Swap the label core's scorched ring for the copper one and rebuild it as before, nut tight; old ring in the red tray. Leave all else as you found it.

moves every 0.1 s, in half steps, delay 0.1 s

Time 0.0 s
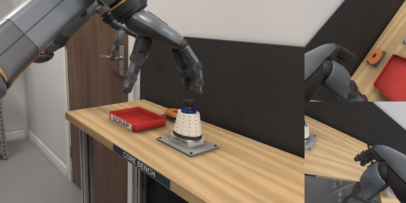C514 R504526391499600500598501520096t517487622i529606624m506607625r482607621e430528330 L481527529500600500402500478096t517513622i529394623m506393625r482393621e390527563

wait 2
R500502500e496496498 L500502500e496494500
Re492490497 Le490488501
Re488484497 Le488484499
Re485482495 Le486482499
Re485480495 Le486480499
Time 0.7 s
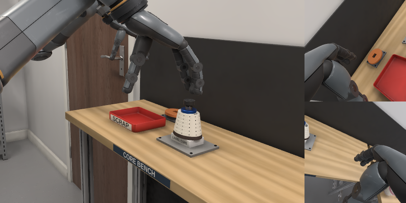C514 R504526391499600500598501520096t517487622i529606624m506607625r482607621e428526329 L481527529500600500402500478096t517513622i529394623m506393625r482393621e389525563

R500500500e488482497 Le486480499
Re490484499 L500500500e488482499
Re492488499 L500498500e492486499
R500500500 Le496492500
hold
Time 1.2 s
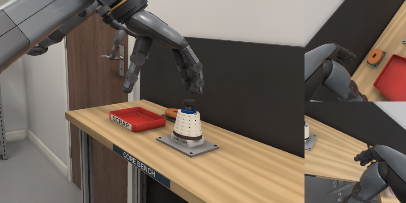C514 R504526391499600500598501520096t517487622i529606624m506607625r482607621e425521329 L481527529500600500402500478096t517513622i529394623m506393625r482393621e385520563

hold
L500498500
hold
hold
B505500502
B517500508
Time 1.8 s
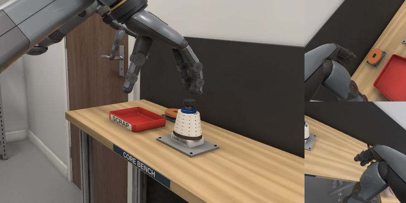C514 R504526391499600500598501520096t517487622i529606624m506607625r482607621e425521329 L481527529500600500402500478096t517513622i529394623m506393625r482393621e385520563

B530500515
B537501519
B532501517
B518500509
hold
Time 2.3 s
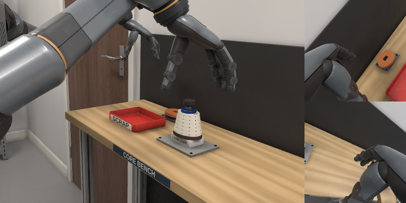C514 R521527402499600500597501525096t517487622i529606623m506607625r482607621e444521335 L491528538500600500404500473096t517513622i529394623m506393625r482393621e393520568

hold
hold
hold
hold
hold
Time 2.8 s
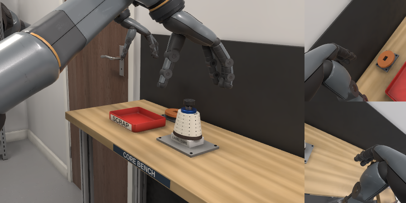C514 R520525402499600500597501525096t517487622i529606623m506607625r482607621e445521336 L490527538501600500404501473096t517513622i529394623m506393625r482393621e394520568

hold
hold
hold
hold
Lm500504500
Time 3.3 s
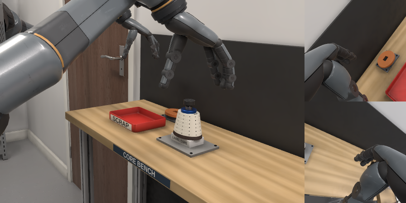C514 R520526402499600500597501525096t517487622i529606623m506607625r482607621e445521336 L490527538501600500404501473096t517513622i529394623m506393625r482393621e394520568

Lm500524498r501516502
Lm500550481r504543493
Li500501500m500554458r505561466
Lm500533458r503545449
Lm500512475r501520460
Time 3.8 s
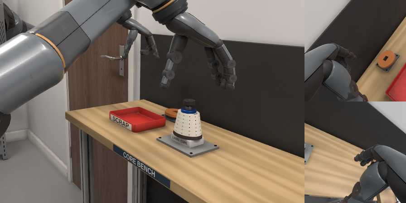C514 R521526402499600500597501525096t517487622i529606623m506607625r482607621e445521336 L491527538500600500404500473073t517513622i529395624m506451593r487451600e394520568

hold
Lm500501495r500501493
Lr500500495
hold
Rr501485501
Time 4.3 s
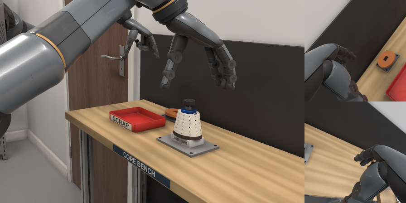C514 R521526402499600500597501525096t517487622i529606623m506607625r482607621e445521336 L491527538500600500404500473071t517513622i529395624m506456575r487460567e394520568

Rr504457493
Rr505439466
Rr503454449
hold
hold
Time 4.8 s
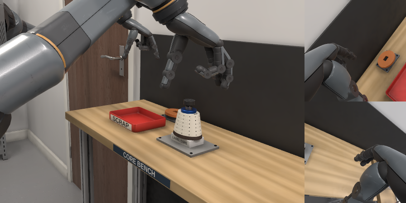C514 R521526402499600500597501525096t517487622i529606623m506607625r487541579e445521336 L491527538500600500404500473071t517513622i529395624m506456575r487460567e394520568

Rr500499493
Rt500501501i500499501m500498500r500500496 Lt500498501i500504502
R504502502500496500500t500504501i500496501m500495500 L503500494500504500500i499506502
R511506505502490502500i500495501m500495500 L507502485500512500500t500491502i499513503m500500498r500500499
R521510510504482502500t500504501m500496500r500500499 L513504473500520500500t500498500i500501500m500500499r500499500
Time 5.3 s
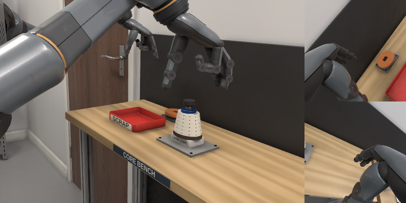C514 R521526402499600500596501527096t517490623i529603624m506604625r487540567e446521336 L491527537500600500403500476066t517511623i528400625m506456575r487460567e394520568

R529514513504476502500 L518506464500526500500t500499500m500500501
R536518516506470503500 L522506458500532500500t500502500m500500501r500500501
R538520518507468505500 L523506453500536500500
R540518520506466503500 L523508451500538500500i500499500
R540518520506466503500 L525508451498538500500
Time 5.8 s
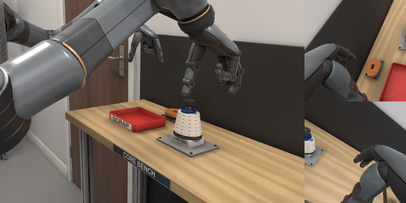C514 R530531407494600504586503551092t517493623i528600625m506601625r487540567e450523340 L497529527500600501400500503064t517509623i528400625m506456575r487460567e400521566

R540520518506466503500 L525506451498538500500
R540520518506466503500 L523506451500538498500
R540520518506466503500 L523508451500538498500
R540518518506466503500 L523508451500536500500
R536518518506470503500 L523508451500536500500
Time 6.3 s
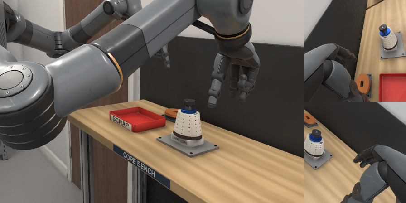C514 R540536412488599507565502576092t517493623i528600625m506601625r487540567e459523349 L503531514500600500407500538064t517509623i529399625m506456575r487460567e409523562

R532516517506474501500 L525506451500538500500
R523512512504480500500 L523506451498538500500
R515506507502486500500 L523506451498536500500
R506502503 L523506451500536500500
R500500500500498500500 L523506451500538498500
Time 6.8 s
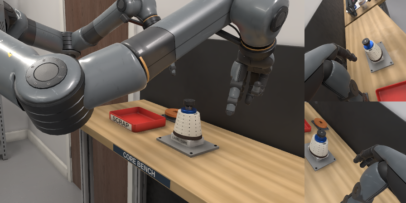C514 R547539416485599508549500587092t517493623i528600625m506601625r487540567e467522358 L510533501500600500426500567064t517509623i529399625m506456575r487460567e420522556

L523506451500538498500
R500500500 L523506451500536500500
L523506451500536500500
R500500500 L525508453500536500500
L523508453500536500500
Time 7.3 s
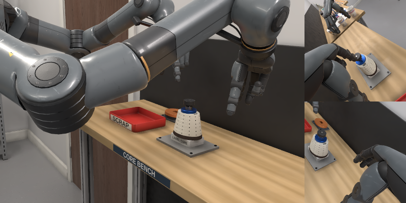C514 R547540416485599508548500587092t517493623i528600625m506601625r487540567e467522358 L516535487500600500454500589064t517509623i529399625m506456575r487460567e432520546

L523506451500538500500
L523506451500538498500
L525506451500536498500
L523506451500536500500
L523506451500536500500
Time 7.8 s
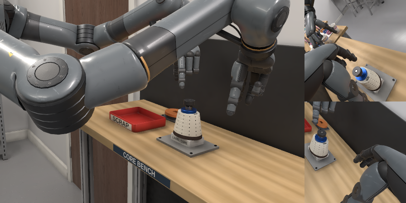C514 R547540416485599508548500587092t517493623i528600625m506601625r487540567e467522358 L523537474500600500487500599064t517509623i529399625m506456575r487460567e443515532

L524506455500534500500
L520504462500530500500
L515502470500522498500
L510502483502514498500
L505502493502508500500
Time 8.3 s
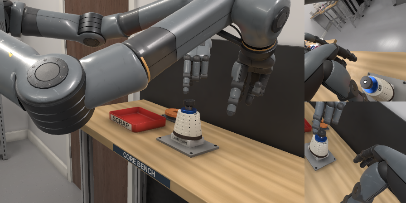C514 R547540415485599508548500587092t517493623i528600625m506601625r487540567e467522358 L528538464500600500514500599064t517508623i529399625m506456575r487460567e452505513

hold
L500500500
hold
Lt500498500i500502500
L500510502t500492500i499507500
L500522502t500487500i499512500
